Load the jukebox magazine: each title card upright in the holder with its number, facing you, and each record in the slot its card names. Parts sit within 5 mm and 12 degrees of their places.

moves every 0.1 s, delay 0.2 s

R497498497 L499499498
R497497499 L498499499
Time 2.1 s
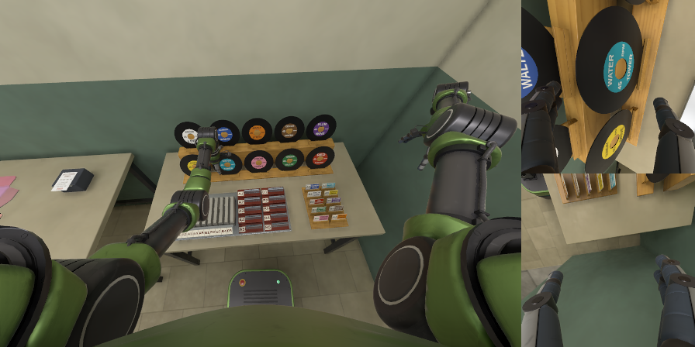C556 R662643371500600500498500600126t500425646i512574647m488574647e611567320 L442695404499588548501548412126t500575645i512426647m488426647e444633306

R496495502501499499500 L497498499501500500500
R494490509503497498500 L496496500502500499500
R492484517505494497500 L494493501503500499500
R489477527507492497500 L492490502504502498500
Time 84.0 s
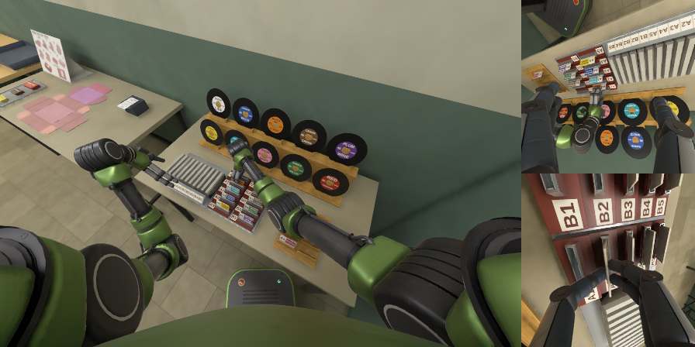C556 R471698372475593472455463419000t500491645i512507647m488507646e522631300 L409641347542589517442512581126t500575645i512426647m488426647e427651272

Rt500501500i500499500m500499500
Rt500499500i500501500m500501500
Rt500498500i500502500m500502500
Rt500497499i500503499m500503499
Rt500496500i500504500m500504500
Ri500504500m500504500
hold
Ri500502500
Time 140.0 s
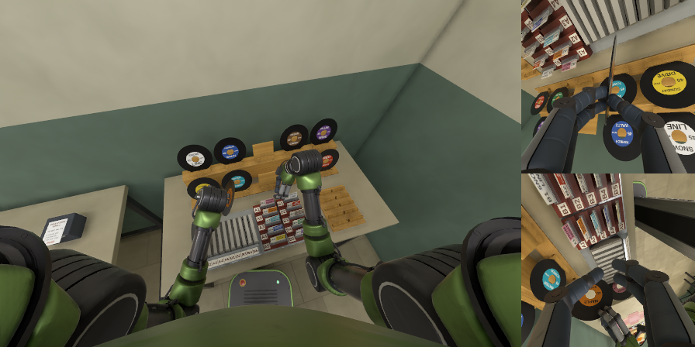C556 R519663335473593474510476403011t500485645i512514647m488514647e552656262 L458675332521588542403513521000t500507645i512493646m488493646e441656229

L469509440502479502500
L470509441502481502500
L473509444502485502500
L476508451502488501500t500486493i500512494
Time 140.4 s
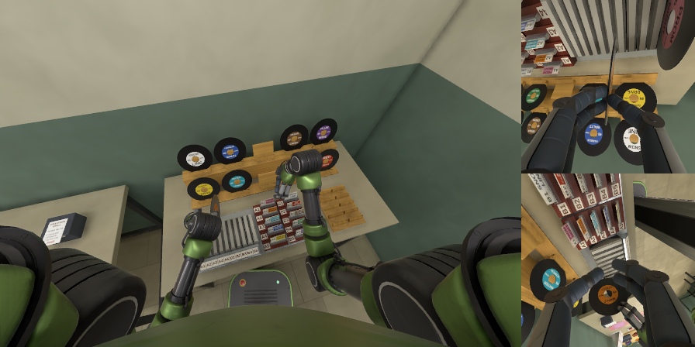C556 R519663335473593474510476403011t500485645i512514647m488514647e552656263 L445679310506587549401510494000t500507645i512493646m488493646e431647202

L482507461501492501500
L489507474
L495507485
hold
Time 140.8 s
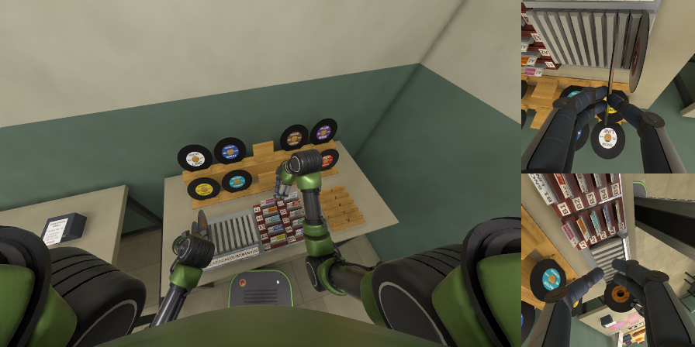C556 R519663335473593474510476403011t500485645i512514647m488514647e552656263 L437682295498586551402509481000t500507645i512493646m488493646e424637189

hold
hold
hold
L496503498500499500500
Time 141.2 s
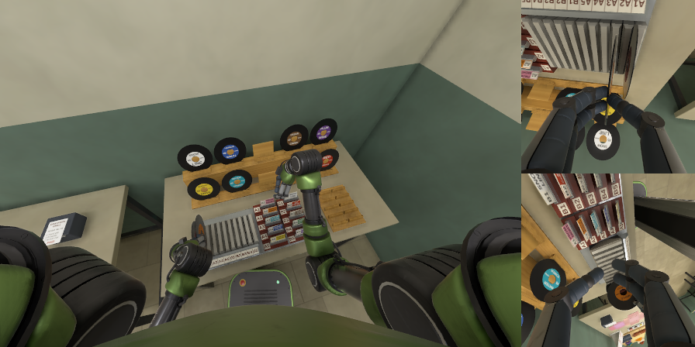C556 R519663335473593474510476403011t500485645i512514647m488514647e552656263 L436684292498586551402509480000t500507645i512493646m488493646e423636188

L492507498500498500500
L493510497
L496512498
L499516499
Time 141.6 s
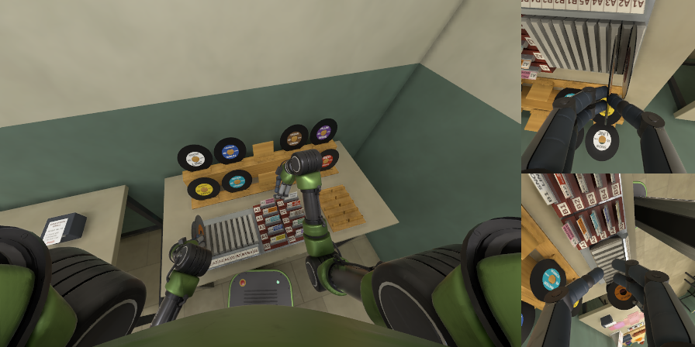C556 R519663335473593474510476403011t500485645i512514647m488514647e552656263 L435685292497586550403509479000t500507645i512493646m488493646e426635186

L500521499
L501525500
L502527499
L502524499
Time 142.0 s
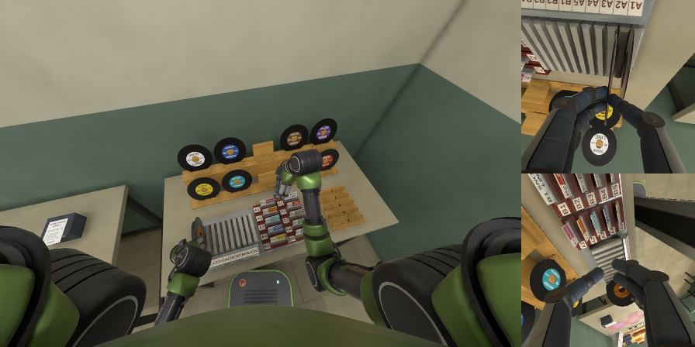C556 R519663335473593474510476403011t500485645i512514647m488514647e552656263 L434690292497586550403509478000t500507645i512493646m488493646e426635186

L502519499
L501511499
L501505499
hold
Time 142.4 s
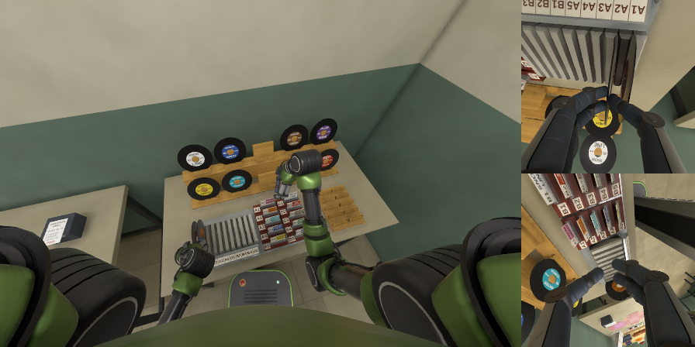C556 R519663335473593474510476403011t500485645i512514647m488514647e552656263 L435699292497586551403509479000t500507645i512493646m488493646e426636187

hold
hold
L501500499t500493497i500506497m500507497
L502500500t500501500i500501500m500501500
Lt500502500i500499500m500499500
